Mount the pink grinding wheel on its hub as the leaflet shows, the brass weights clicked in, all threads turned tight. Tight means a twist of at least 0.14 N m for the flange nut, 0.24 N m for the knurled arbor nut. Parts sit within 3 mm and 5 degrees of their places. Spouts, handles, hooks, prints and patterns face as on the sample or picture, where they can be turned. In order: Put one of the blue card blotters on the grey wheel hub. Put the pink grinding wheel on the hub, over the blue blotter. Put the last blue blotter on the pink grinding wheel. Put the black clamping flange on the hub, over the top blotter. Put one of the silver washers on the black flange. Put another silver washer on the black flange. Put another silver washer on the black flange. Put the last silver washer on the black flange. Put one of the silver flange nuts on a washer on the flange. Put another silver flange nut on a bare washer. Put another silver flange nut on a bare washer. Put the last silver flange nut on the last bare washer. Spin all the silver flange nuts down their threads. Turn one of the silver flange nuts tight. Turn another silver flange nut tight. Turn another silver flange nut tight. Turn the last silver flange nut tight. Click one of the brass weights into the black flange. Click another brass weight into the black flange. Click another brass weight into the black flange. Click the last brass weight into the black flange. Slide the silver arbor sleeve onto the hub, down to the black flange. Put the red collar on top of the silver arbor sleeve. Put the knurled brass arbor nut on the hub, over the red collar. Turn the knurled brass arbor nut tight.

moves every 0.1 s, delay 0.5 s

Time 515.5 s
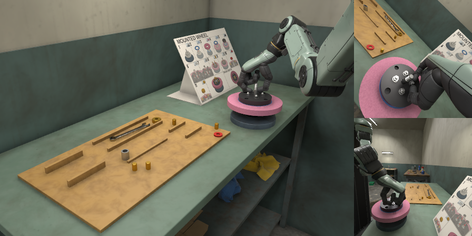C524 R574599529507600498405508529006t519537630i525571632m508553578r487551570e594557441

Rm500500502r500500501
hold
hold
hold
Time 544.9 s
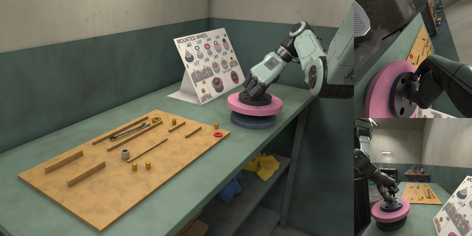C524 R571598516474587541425508434000t522542629i525567631m508552587r486548578e596555432

Rt502512494i502488493r500500499
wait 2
Rt503514493i503487492m500501499
hold
Rt503515493i503486492m500500498r500500499
R501502500t502515492i502485491
hold
Rt502516491i502484490
hold
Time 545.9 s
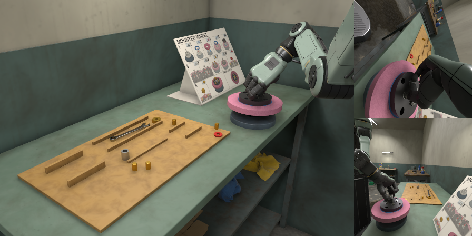C524 R571598516474587541425508434000t521542629i524567631m508552584r486550574e596555432

Rt503517491i504483490r500500499
hold
Rt503518490i504482489m500501499
hold
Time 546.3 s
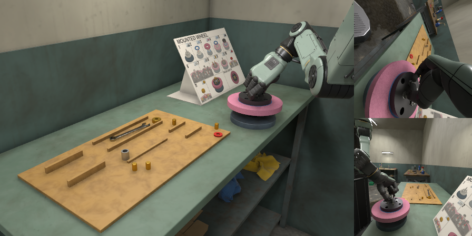C524 R571598516473587541425508434000t521542629i524567631m508552582r486550573e596555432

Rt503519489i504481488r500501499
hold
Rt503521488i504480487m500500499
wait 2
R501502501500513500500t503522487i504479486m500500499
R501502501500526500500
R500502502500530499500t504523486i504478485r500500499
R500502502500531500500
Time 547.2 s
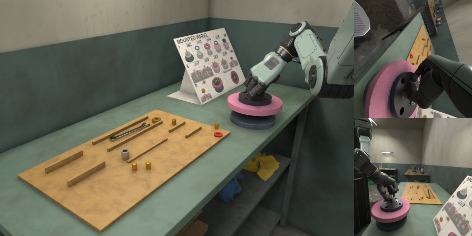C524 R571598516473587541425508434000t522542629i525568631m508553580r486550571e596555432

R500502502501531500500t506524484i505477484
R500502503501531500500
R500501503501531500500t508526483m500500499r500500499
R500501502501529500500
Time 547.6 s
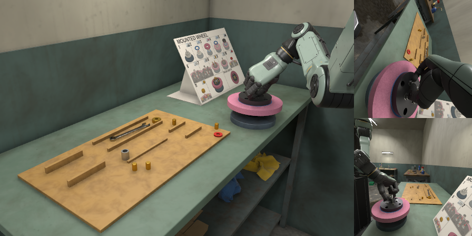C524 R572598516484587546411508454000t520542629i525568631m508553579r486550571e596559426

R500501500500518501500t508527482i505477484
R500501497500506501500t508527482i505476484m500500499
Rt510527481
Rt508521486i505477484r500501499
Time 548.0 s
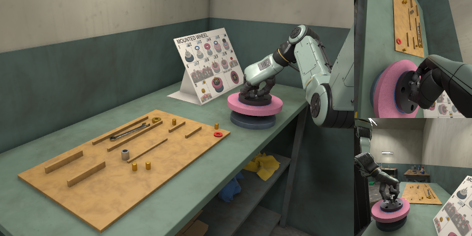C524 R572598517507587548400509499000t519542630i525567630m508553579r486550570e593566414

Rt508522486i505476484
Rt509523485i506476483
Rt509524483i506475481m500500499
Rt510526482i506474479
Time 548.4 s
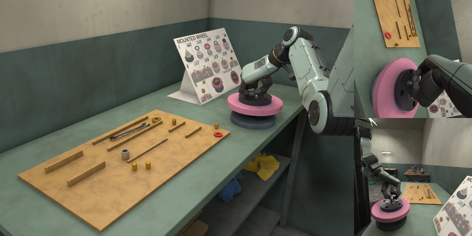C524 R572598519516587546402508520000t518551626i526562628m508553578r486550569e590568409

R500500500t510526481m500501499
Ri507474478
Rt510526480i507474477r500500499
Rt510526479
Ri508475477
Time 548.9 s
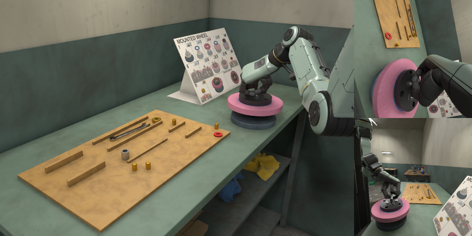C524 R572598518516587546402508520000t517551627i525561630m508553577r486551568e590568408

Rt509524480i507477478m500500498r500501499
R502500498t508517485i506483484m500500501r500500501
R503501496501498500500t505501495i503499495m500499506r500498506
R504501496500488500500t503486501i500515501m500500508r500498508
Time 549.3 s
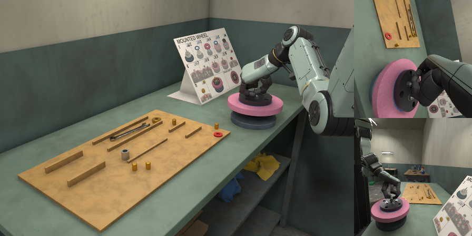C524 R572598518517587546402508520000t517551627i526560630m508554576r486551568e590568409

R504501496500476500500t502483503i499518503m500500508
R503501497500480500500t503482505i498515504m499500507r500499507
R502501499500492500500t504491503i499505502m499499506
Rt502499501i500500501
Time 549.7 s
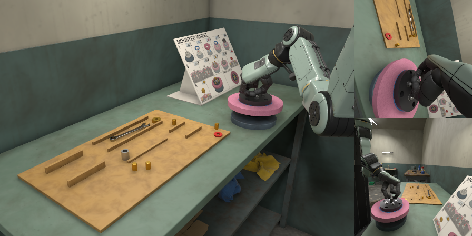C524 R572598518516587546402508519000t517551626i526561629m508554576r486552568e590569408

Rt501503500i500497500
Ri499496499
R500500500t500503499i499496499
Rt500502500i498498500
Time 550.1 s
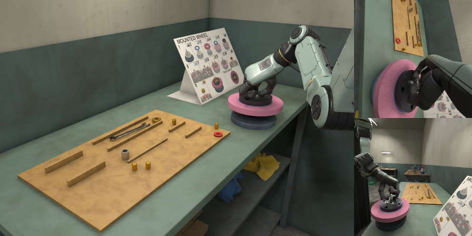C524 R573598517505587549400508495012t520534628i526578631m508553587r486549577e592567412

Ri499500500
Rt500501500
Ri500501500
R500500500500498500500t500501500
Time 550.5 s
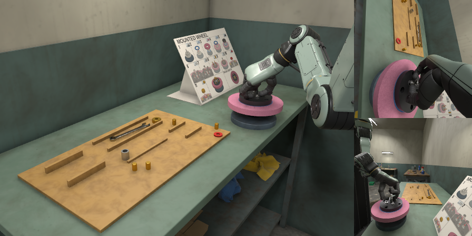C524 R573598517505587549401508494008t522536629i525575631m507553589r486549579e593566413

R500501500500485500500
R500501500499468500500
R501500500499460500500
R503500500499460500500
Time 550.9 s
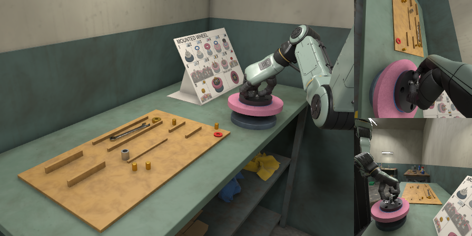C524 R573598517505587549401508494006t522538629i524574631m507553589r486549579e593566413

R502500500499472500500
R500500500500488500500
Rt501499501
hold
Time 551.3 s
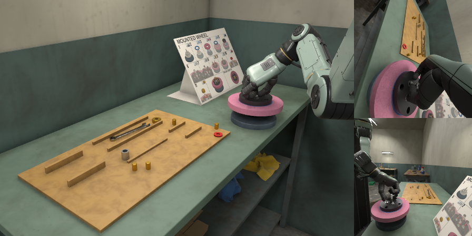C524 R572598517489587548408509463006t522539629i524574631m507553589r486549579e594563419

R500501501499500500500
R500501501
hold
hold
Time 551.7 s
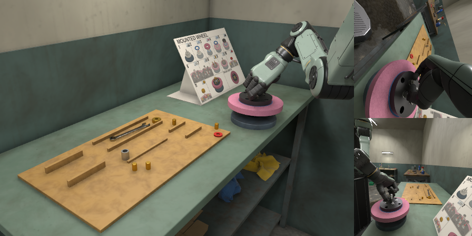C524 R572598516474587542425509435005t522539628i524574631m507553589r486549579e596555431

hold
hold
hold
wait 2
Rt500502500i500497500
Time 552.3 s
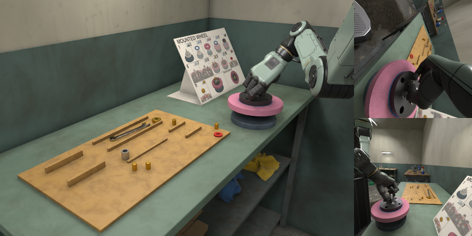C524 R572598516474587541425509434005t522539628i524574631m507553589r486549579e596555432

Rt500504500i500496500
hold
Rt500503500i501496500
Rt500503500i501496500
Rt500498500i501496500
Rt501504498i501495497
Rt502516491i503485490m500500497r500500497
Rt504527482i505476481m501500496
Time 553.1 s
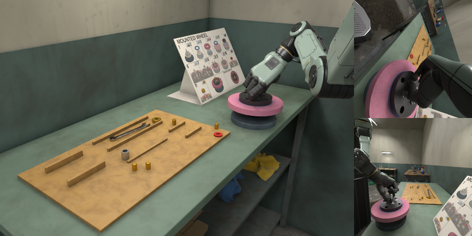C524 R572598516474587541425509434000t522542628i524571631m507553589r486549579e596555432

Rt504530479i505472478r500500496
Rt504531479i504471478m500500496r500500497
Rm500500496r500500497
Rt506531478m500500496r500500497
Rm500500496r500501497
hold
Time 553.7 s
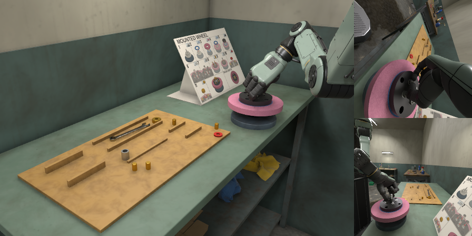C524 R571598516474587541425508434000t523543629i527569631m508553586r486549577e596555432

R500501500500505500500m500500497r500501497
R500501498500515500500m500501497r500501497
R501501498500516500500
R501501498500509500500t507531477m500501498r500501498
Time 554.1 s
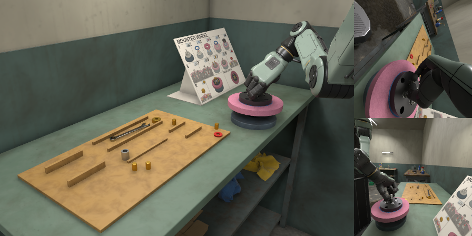C524 R572598516474587541425508434000t522544629i525569631m508553582r486549573e596555432

hold
hold
R500500500
hold
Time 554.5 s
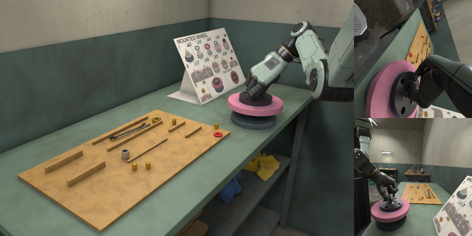C524 R572598516478587543419508442000t521544629i525568631m508553578r486550570e596557429

hold
hold
R501500499t507528481i505475483
R501501499501499500500t503513493i502489494
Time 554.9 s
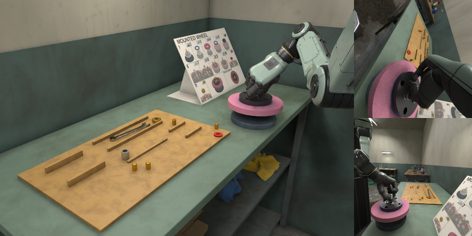C524 R572598516482587545414508449000t520544630i525568631m508554576r486551568e596559426

Rt500499500i500500499
R501501499500498500500i500501500
R502501499500490500500t500499500
R501501499500482500500t501499500i500502500
R500500500500487500500t501498500i500503500
Rt501494499i499506500m500499503r500499502
Rt502495499i499506500m500499507r500499506
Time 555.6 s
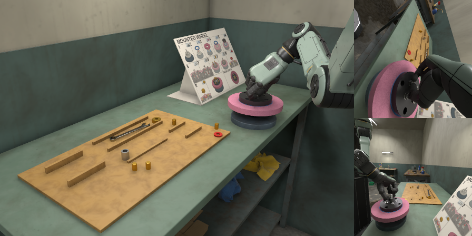C524 R572598516481587545415508448000t520543630i525568631m508554576r486551568e596559426

Ri499505500r500497508
Rt503498500i499500500m500500507r500498508
Ri500498500m500500507r500499506
Rt502500500
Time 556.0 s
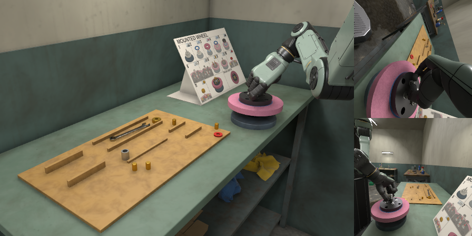C524 R572598516473587541426508434001t520542630i525570631m508554576r486551568e597555431

Rt502500500
Rm500500502r500500501
Rt502500501
Rt501500501i500498500
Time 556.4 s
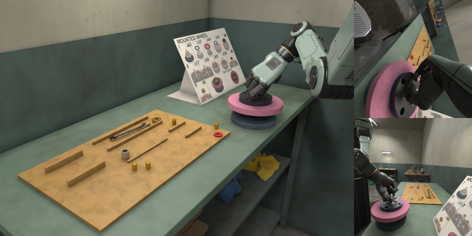C524 R572598515473587541426509434008t521538628i523576631m508553583r486548576e597555431

Rt500503501i501495500
Rt500504500
Rt500504500i501495500
Rt500503500i500495500
R500500500500499500500t500499500i500498500
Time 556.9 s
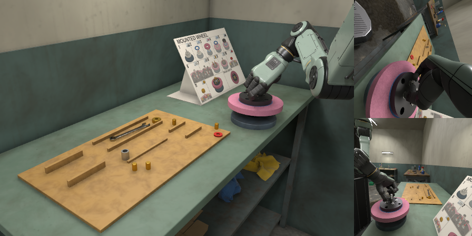C524 R572598515473587541426509434006t523538628i524574631m508553589r486548580e597555431

Rt501510495i502490494m500500498r500500498
Rt503521487i504480486m500499496r500500496
Rt504525485i505477484
Rt503521488i504481487m500500496r500500496
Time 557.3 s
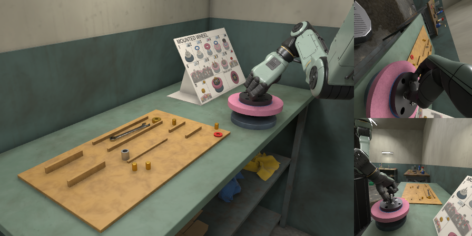C524 R572598515473587541426509434000t522542629i525569631m508553590r486548580e597555431

Rt502519490i503482489m500500496r500500497
Rt502516492i503485491m500500496r500500497
Rm500500496r500501497
R500501501500503500500m500500496r500501497
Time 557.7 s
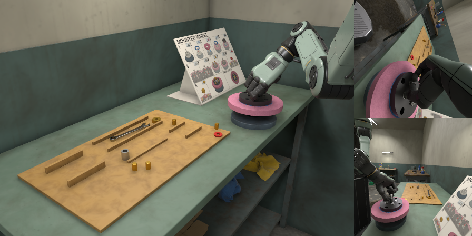C524 R572598515473587541426509433000t522542629i525568631m508552587r486548577e597555432

R500501501500515500500m500500496r500501497
R499501501500527500500t503519490i504482489m500500497r500501497
R499501502500533500500t504522487i504479486m500501498
R500501502500532500500t505525484i505477484m500501498r500501498
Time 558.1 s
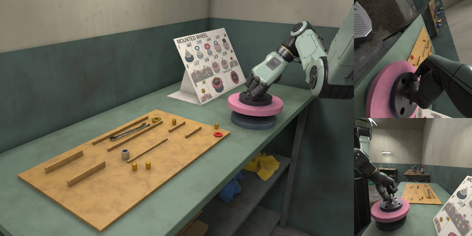C524 R572598515473587541426509433000t522542629i524568631m508552582r486549573e597555432

R500501502500520500500t507528481i506474481m500502498r500502499
Rt508531478i506472479m500501499
R501501502501502501500t508532476i506471478
hold
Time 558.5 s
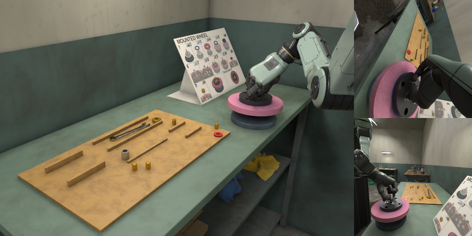C524 R572598515486587546411509456000t520542629i524568631m508552577r486550569e596559425

Rt508532477
hold
R500500501500500500500
hold
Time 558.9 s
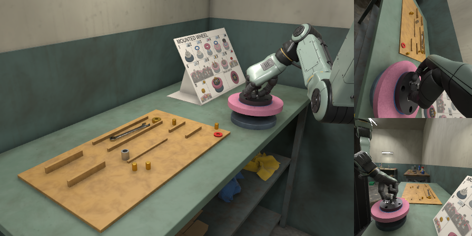C524 R573598516497588548403509478000t519542630i525568631m508554576r486552568e594564417

hold
hold
hold
R500500500500500500500
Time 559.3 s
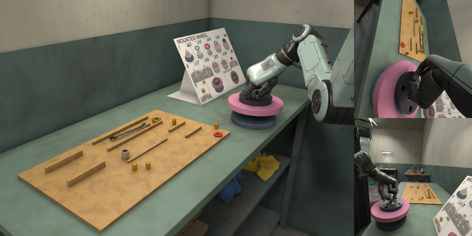C524 R573598516497587549403509479000t520543630i525568631m508554576r486552568e594565416

hold
hold
hold
R500501500t504522486i504479486
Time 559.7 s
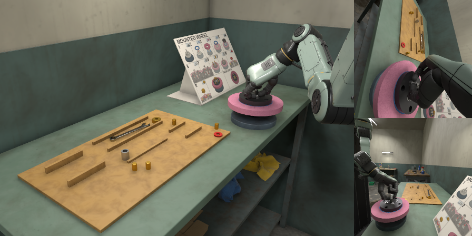C524 R573598516497587549403509479000t521543630i525568631m508554576r486552568e594565416

R500502501499498500500t501505497i501494497
R501502501499486500500t500499500i500501500
R501502500500473500500
R502502500500468500500t500498500i500502500
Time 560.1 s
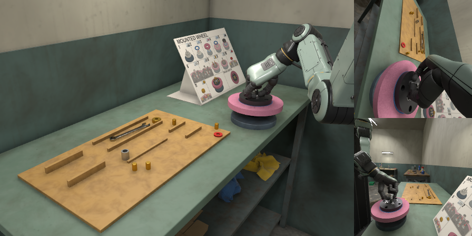C524 R573598516497587549403509478000t521543630i525568632m508554576r486552568e594565416

R502501500499469500500
R501501500499481500500t500496500i500504500
Rt500496500i499506500m500499505r500498504
R500501500500499500500i499505499m500499507r500497508
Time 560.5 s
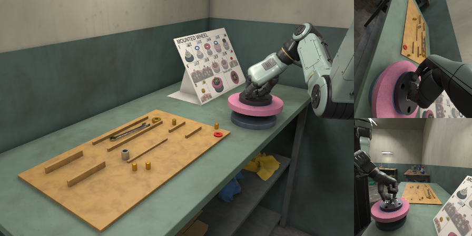C524 R573598516490587548407509464000t522542629i525569632m508554576r486552568e595563420

Rt501497500i499504499m500500507r500497508
Ri499500500m500500507r500499506
Ri500498500m500500506r500499504
Rt501498501m500499505r500500503
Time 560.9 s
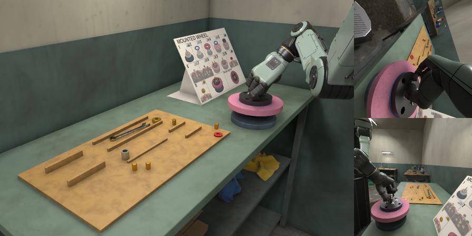C524 R572598516473587541426508434002t522541629i525571631m508554576r486552568e597555431

Rm500500502
Rt502498501m500500502r500500501
hold
R500501501500503500500
